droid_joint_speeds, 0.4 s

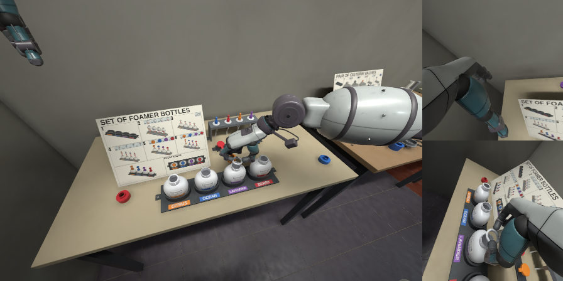R joints 116 75 -98 131 95 -48 -18, 527 -207 140, 0 0 -100, 36 93 0, 17, tips 24 32 133, 25 83 135, 8 55 81. L joints -4 131 52 107 91 -83 79, 700 300 501, -2 0 -100, -85 -52 1, 119, tips 21 14 152, 30 -130 154, 6 -130 154. Torso joints 441. Base. Head -14 44. Camera 214 -20 581, 70 -18 -69, -25 -97 0

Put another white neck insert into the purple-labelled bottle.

[-0.11, 0.01, -0.03, -0.01, -0.11, 0.17, -0.05, 0.98, 0.000, 0.000, 0.000, 0.000, 0.000, 0.000, 0.000, 0.000, 0.000, 0.00, 0.00, 0.00, 0.00, 0.00, 0.00, 0.00, 0.00, 0.000, 0.000, 0.000, 0.000, 0.000, 0.000, 0.000, 0.000, 0.000, 0.000, 0.000, 0.000, 0.000, 0.00, 0.00]
